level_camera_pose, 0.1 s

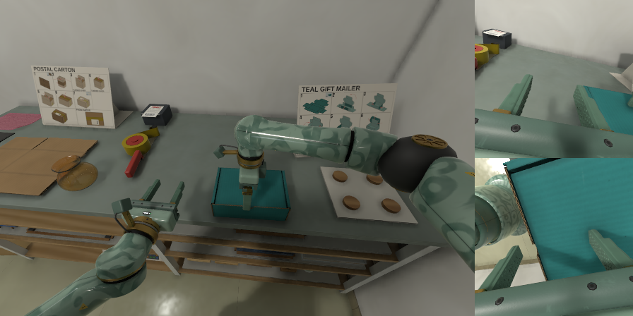R 30 449 324, -2 100 -8, 8 8 99, 96. L -191 398 308, 11 9 99, 99 0 -11, 60. Base. Head 5 43. Camera 1389, 0 69 73, 100 0 0
R508612331498600492508508599096 L452600327511509599599500489060 B500500500 E500500

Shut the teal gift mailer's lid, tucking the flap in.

R514602329498600491508509599096 L452599327511509599599500489060
